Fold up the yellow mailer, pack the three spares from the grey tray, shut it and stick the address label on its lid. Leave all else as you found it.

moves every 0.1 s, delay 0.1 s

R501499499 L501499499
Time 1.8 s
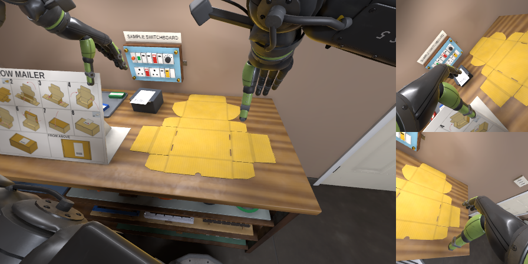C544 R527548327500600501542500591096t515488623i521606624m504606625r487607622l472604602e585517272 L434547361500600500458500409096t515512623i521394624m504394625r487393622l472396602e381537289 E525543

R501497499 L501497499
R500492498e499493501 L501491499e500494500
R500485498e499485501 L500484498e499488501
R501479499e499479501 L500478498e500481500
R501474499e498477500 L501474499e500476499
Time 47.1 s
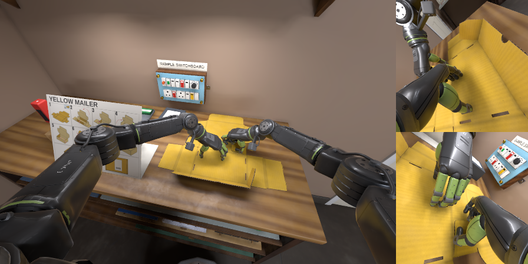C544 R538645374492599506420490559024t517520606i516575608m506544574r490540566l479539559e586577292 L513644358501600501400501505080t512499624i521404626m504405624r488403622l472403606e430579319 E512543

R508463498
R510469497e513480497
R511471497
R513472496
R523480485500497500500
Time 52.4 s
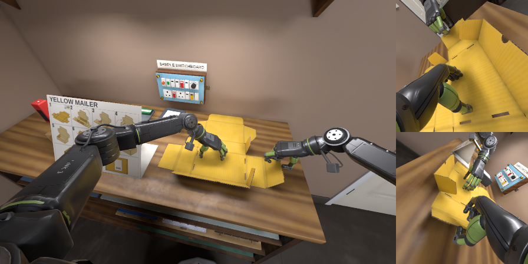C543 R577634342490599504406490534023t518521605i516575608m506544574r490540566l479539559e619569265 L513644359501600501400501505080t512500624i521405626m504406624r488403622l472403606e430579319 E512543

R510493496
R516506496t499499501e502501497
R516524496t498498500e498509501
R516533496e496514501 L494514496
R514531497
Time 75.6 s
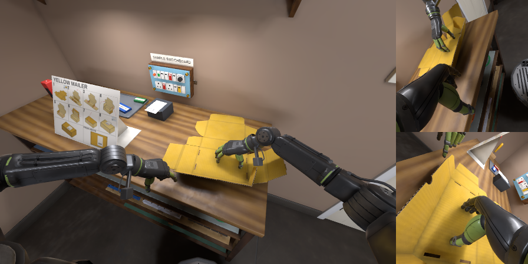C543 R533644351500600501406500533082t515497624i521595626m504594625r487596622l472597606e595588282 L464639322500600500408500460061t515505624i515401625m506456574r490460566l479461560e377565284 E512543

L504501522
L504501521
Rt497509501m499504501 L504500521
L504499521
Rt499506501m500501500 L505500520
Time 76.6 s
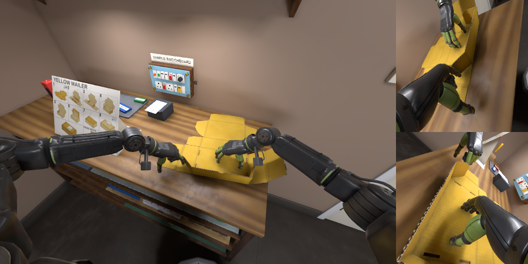C544 R533644351500600501406500533081t516497624i521593626m505594625r487596622l472597606e595588282 L471640345500600500408500460061t515505624i515402625m506456574r490460566l479461560e389569298 E512543

Rt499512501 L531493501e519501517
Rt499510501i500499500 L531491492e516499514
Rt499508501i500501500 L530491484i500498500e512500510
Rt499506500m499499500 L525493478
Rt499505500i500502500m499500500 L518495475i501498500
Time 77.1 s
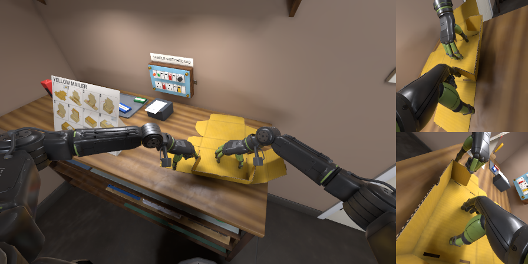C544 R532644351500600501406500533081t516497624i521592626m505594625r487596622l472597606e595588282 L487637344500600500408500460061t515505624i514402626m506456574r490460566l479461560e398570307 E512543

L510496475
Rt499504501 L504498479
L500500484i501500499
Rt499503501 L498500488
L498500493i502501499
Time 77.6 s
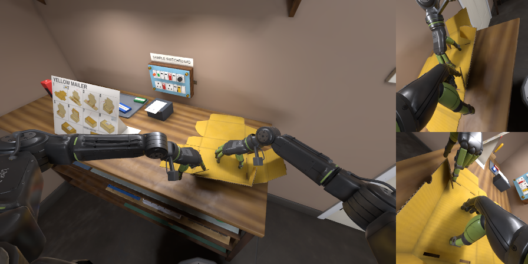C544 R532644351500600501406500533081t516497624i521592626m504594625r487596622l472597606e595588282 L492635332500600500408500460062t515505624i514400625m506456574r490460566l479461560e398571306 E512543

L500500497
L500496507i501502500
L498490523i500502501
L493480530
L486469526
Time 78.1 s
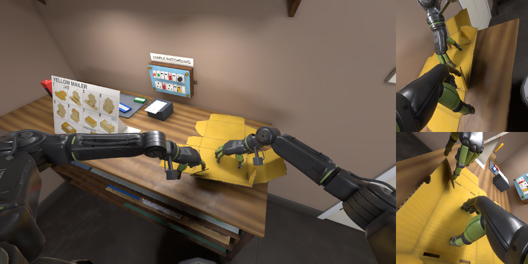C544 R532644351500600501406500533081t516497624i521592626m504594625r487596622l472597606e595588282 L491634333500600500408500460061t515505624i516401624m506456574r490460566l479461560e397570306 E512543

L485471517
Rt499503500 L493484507i500499500
L499496501
hold
hold
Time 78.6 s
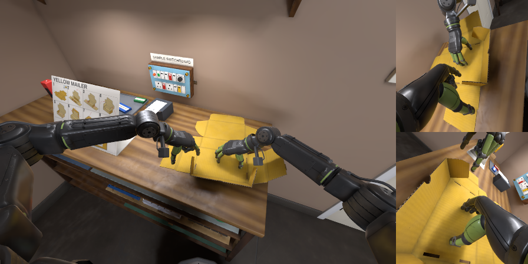C544 R532644351500600501406500533081t516497624i521592626m504594625r487596622l472597606e595588282 L486623343500600500408500460061t515505624i516401625m506456574r490460566l479461560e395565305 E512543

hold
hold
L501500501
hold
L501500500
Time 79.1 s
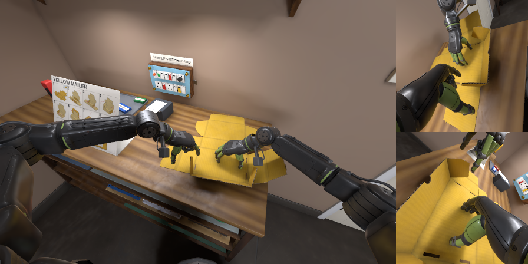C544 R532644351500600501406500533081t516497624i521592626m504594625r487596622l472597606e595588282 L486624343500600500408500460061t515505624i516401625m506456574r490460566l479461560e395565306 E512543

hold
hold
R502512497 L504492515500501499500t500494500i500507500e508494507
L508486530500503498500t500489497i500513494
L507488538500504498500t499488492i499512491
L504494539500504498500t500488486i501513483
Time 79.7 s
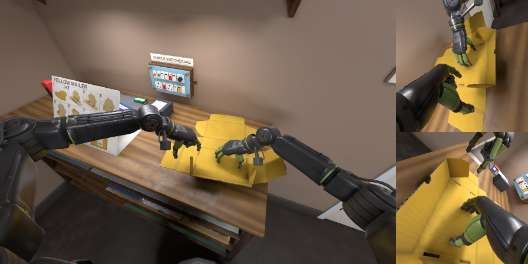C543 R533644351500600501406500533081t516497624i521592626m504594625r487596622l472597606e595588282 L487622348501600501408501461056t515502624i516406625m506456574r490460566l479461560e398563308 E512543

L499499539501503498500t501490485i501511487
L495504538501503498500t501491492i501505496
L493508538501504498500t500495497i500502499m500500499r500500499l500500499
L493512536501504498500t500498498i500502499m500500501r500501500l501500500
L494518533501503498500t500498498i500501498m500500501r500500501l501500500
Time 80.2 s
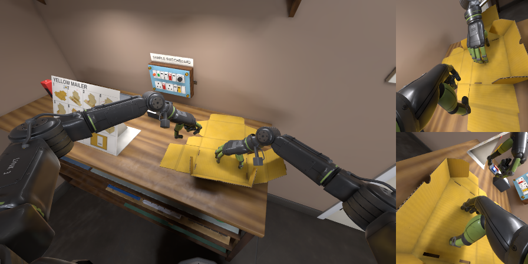C544 R532644351500600501406500533081t516497624i521592626m504594625r487596622l472597606e595588282 L487622372505600501405505468028t516483609i516423610m506456574r490460566l479461559e408567314 E512543

L495524530501503498500t500499499i500502499m500500501r500500501
L497531523502504498500t500499499i500500499
L499535515502504498500i500501500
L500531508e520514503
L501523505501501499500t500499500
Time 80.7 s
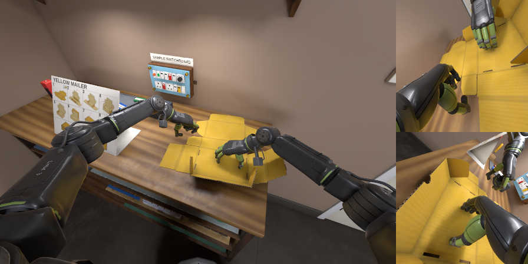C544 R532644351500600501406500533081t516497624i521592626m504594625r487596622l472597606e595588282 L484637386509600502404510475025t516481606i516426607m506456575r490460566l479461559e422577317 E512543

L501512502
hold
L500499500
hold
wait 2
L500499500500501500500
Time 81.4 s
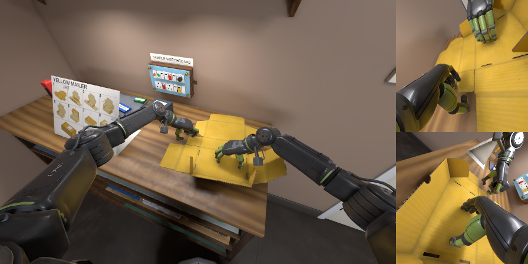C544 R532644351500600501406500533081t516497624i521592626m504594625r487596622l472597606e595588282 L484643387510599503404511476024t516480606i516426608m506456575r490460566l479461559e426580318 E512543

L500498501
hold
hold
hold
L501512499
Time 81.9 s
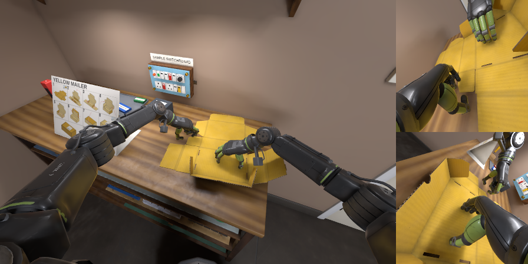C544 R532644351500600501406500533081t516497624i521592626m504594625r487596622l472597606e595588282 L484643387510599502403511477024t516480606i516426608m506456575r490460566l479461559e426580318 E512543

L503521499
L506516499
L508505499
L509500498t501500500
L509500497
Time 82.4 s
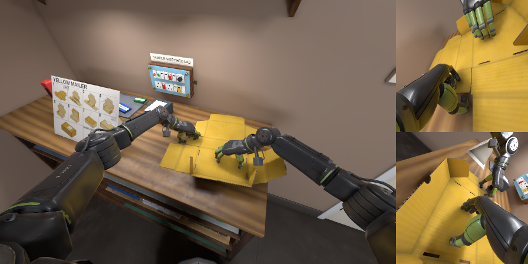C544 R532644351500600501406500533081t516497624i521592626m504594625r487596622l472597606e595588282 L486649387510599502403511477024t516480606i516426608m506456575r490460566l479461559e431583318 E512543

L506500499
hold
hold
L503498499
L504495499
L504491499
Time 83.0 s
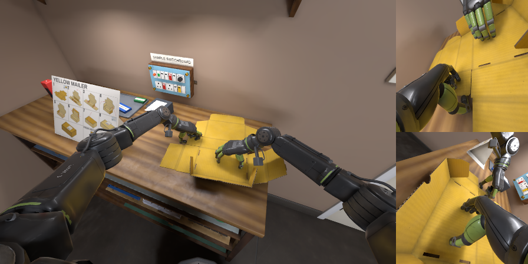C544 R533644351500600501406500533081t516497624i521592626m504594625r487596622l472597606e595588282 L488649387510599502403510477025t516481607i516426608m506456575r490460566l479461559e431583318 E512543

L505486498
L506484498
L507485498t502498499
L508486498
L509486497e497491503
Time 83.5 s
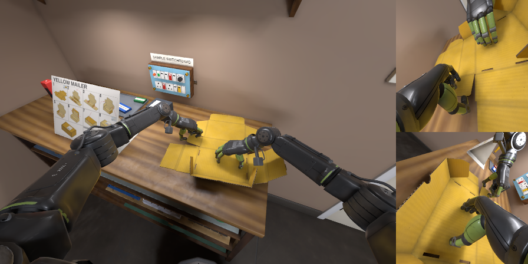C544 R533644351500600501406500533081t516497624i521592626m504594625r487596622l472597606e595588282 L489643387510599503403511477025t516482607i516426608m506456575r490460566l479461559e429580318 E512543

L511487497
L511489497t502498499
L509493497
hold
Lt502498500
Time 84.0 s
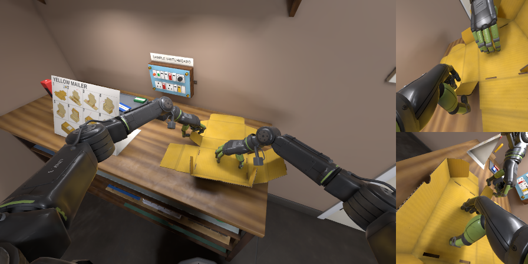C544 R533644351500600501406500533081t516497624i521592626m504594625r487596622l472597606e595588282 L493636386510599503403511477024t516480606i516426608m506456575r490460566l479461559e428577319 E512543

hold
L502500499
L496497500
L489495501
L485506503t499501501
L487520503
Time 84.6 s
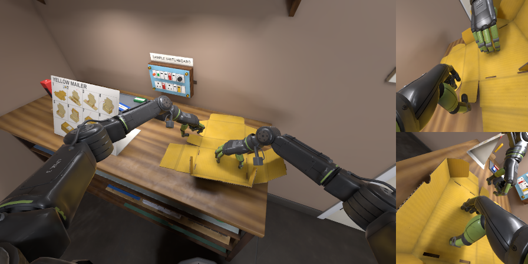C544 R532644351500600500406500533081t516497624i521592626m504594625r487596622l472597606e595588282 L490635386510599502403511477023t518479606i516426608m506456575r490460566l479461559e426576319 E512543

L489528502
L491526502t499501500
L497517500
L505506498
L511501497
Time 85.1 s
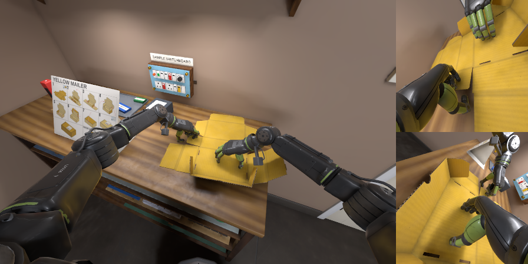C544 R532644351500600501406500533081t516497624i521592626m504594625r487596622l472597606e595588282 L485647387511599502403511477024t517480607i516426608m506456575r490460566l479461559e429582318 E512543

L515498497
L513489497
L512480498e496487503
L514475497e496485504
L518473496
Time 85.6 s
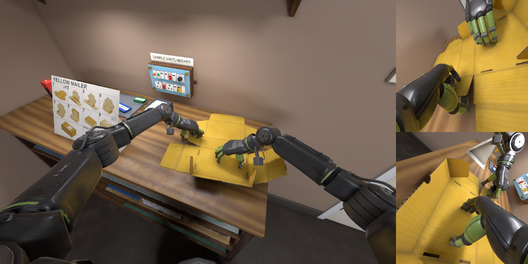C544 R532644351500600501406500533081t516497624i521592626m504594625r487596622l472597606e595588282 L491644386510599502403511477025t516481607i516426608m506456575r490460566l479461559e429580318 E512543

L524478495
L529484494t500499499
L532493493
L533501493
L530509494
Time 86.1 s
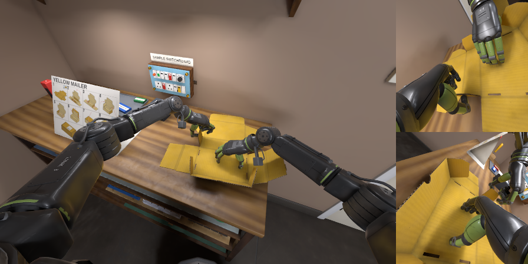C544 R532644351500600501406500533081t516497624i521592626m504594625r487596622l472597606e595588282 L505634383511599502403511477024t516480606i516426608m506456575r490460566l479461559e433576320 E512543

L526514494
L520518495
L514519497t501500500
L509518498
L505516499e510505498
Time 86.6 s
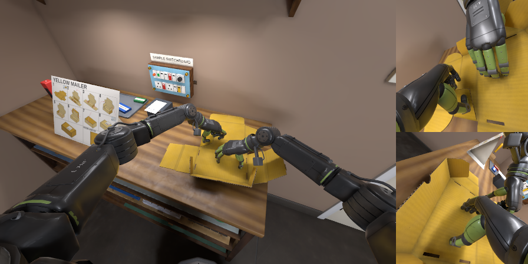C544 R532644351500600501406500533081t516497624i521592626m504594625r487596622l472597606e595588282 L517641381511599502403511477024t516480606i516426608m506456575r490460566l479461559e443580320 E512543

L502510499
L500501500t500501501
L497483500
L494466501
L491463502
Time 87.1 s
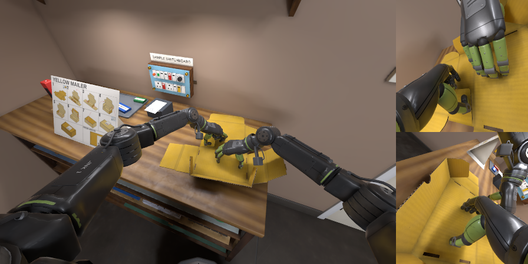C544 R532644351500600501406500533081t516497624i521592626m504594625r487596622l472597606e595588282 L519645380511599502403511477024t517480606i516426608m506456575r490460566l479461560e444580320 E512543

L489469502500499501500
L488472502
L487471502501502500500
L479473501506510502500e482483501
L472478502511517505500e482486500
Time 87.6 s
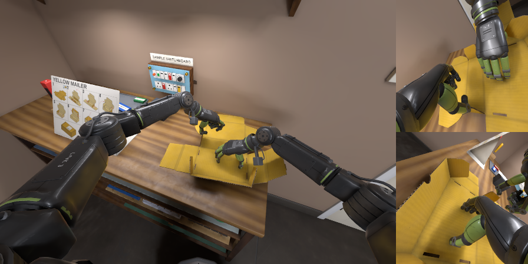C544 R532644351500600501406500533081t516497624i521592626m504594625r487596622l472597606e595588282 L514627382510599503403510476025t517481607i516426608m506456575r490460566l479461559e435571322 E512543

L473492506513521505500e490495499
L479508510513521505500e501505499
L490516511511517505500e511508500
L499519508508513504500e516508501
L502512504505507502500
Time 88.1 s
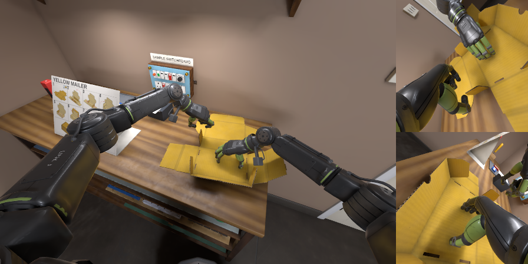C544 R532644351500600501406500533081t516497624i521592626m504594625r487596622l472597606e595588282 L501624387506597523401503513025t517481607i516426608m506456575r490460566l479461559e432570322 E512543

hold
hold
L499499499500500500500
R502511497t499502501i500502500m500501501 L500500500t500494500i501505500
R503503496t499500501i500505500m500503501r500503500l500502499 L501504501t501489500
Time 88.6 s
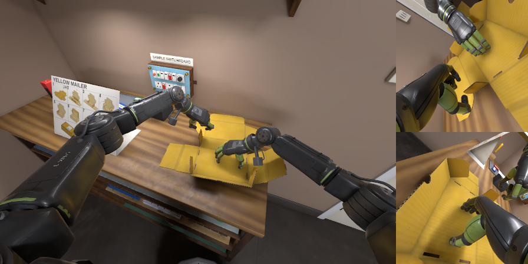C544 R532644351500600501406500533081t516497624i521592626m504594625r487596622l472597606e595588282 L501627388505596527402500519025t517481607i516426608m506456575r490460566l479461559e434571322 E512543

R504493496499501500500t499495500i500507500m500508501r500507500l500505497 L501508501i501505500
R504484497t499491499i500511499m500510500r500510500l500507496 L501509502t500499500i500505500
R503475496501503500500t500492498i500509498m500508499r500508500 L501507500t499502500i500505500
R501471490500512499500t500495499l499506497 L501507499t499502500
R500470485498521497500m500502500 L500508500t500498500
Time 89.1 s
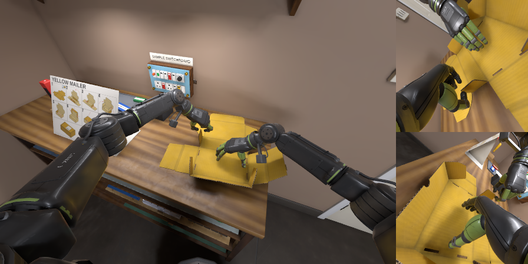C544 R534638349500600500406500535096t515490624i521604625m504604625r487605622l473600605e598585280 L501632388505596527402500519013t517473607i517434608m506456575r490460566l479461559e436573320 E512543

R499470483497525497500 L501509501t500499499i500502499
R500471482496527497500 L501508501t501496498i501505498m500500498r500500498l500500499
R501480475494533496500e507497494 L500505500t500499499i500502499m500500499r500500499l499500500
R502490468491540496500e503504495 Lt501496499i501504499m500500498r500500498l500500499
R503495465490543496500e500505498 Lt500500501i499498501m500500501r500500501l500500501
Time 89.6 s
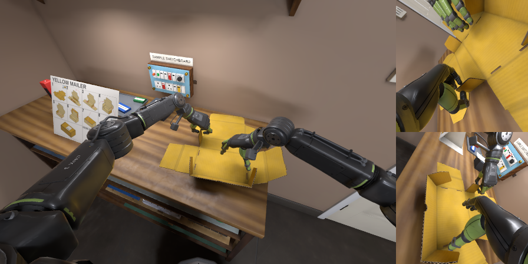C544 R534624341505600495430508571096t515487623i521606624m504606625r487607622l472604602e606579276 L502636389505596527402500519009t517471606i518438607m506457573r490460565l479461559e440575321 E512543

R504498466491541496500
R502511479495525497500 L500498499i499497501
R500527492497509499500
R499534498
R500533499
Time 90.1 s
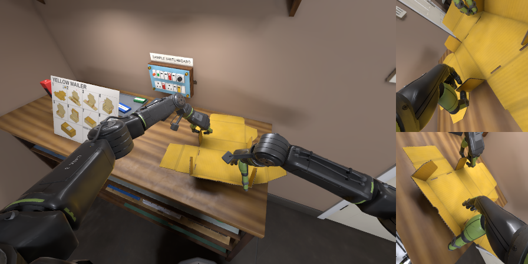C544 R536628326503598480485520597096t515488623i521606624m504606625r487607622l471604602e605584275 L502636390505596527402500519009t517470606i518436608m506457574r490460566l479461560e440575321 E512543

R500525499
R500515499
R499511499
R499510499
R500506498
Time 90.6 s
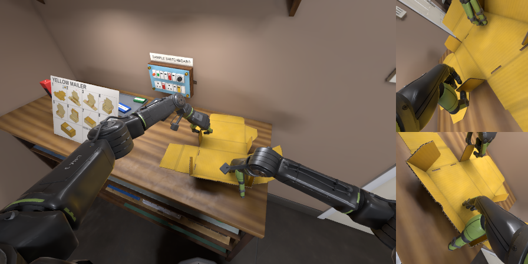C544 R536640326503598479485521597096t515488623i521606624m504606625r487607622l471604602e604590272 L502636390505596527402500519009t517470606i518436608m506457574r490460566l479461560e440575321 E512543

R500506497
R500505498
Rm501502501
Rm501503501
hold
Rm501504500 L499499498
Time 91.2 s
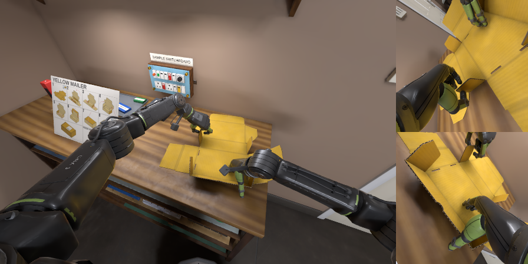C544 R536641327503598482485519597096t515487623i521606624m504604625r487607622l471604602e604590272 L502637390505596527402500519009t517470606i518436608m506457574r490460566l479461560e440575321 E512543

Rm501505500
hold
Rm501505500
Rm501506500
hold
R500504499495500499500t500512501i500484501m500489500r500488500l501491505 Lt500495500i500505500
R499503502490500499500m500488500
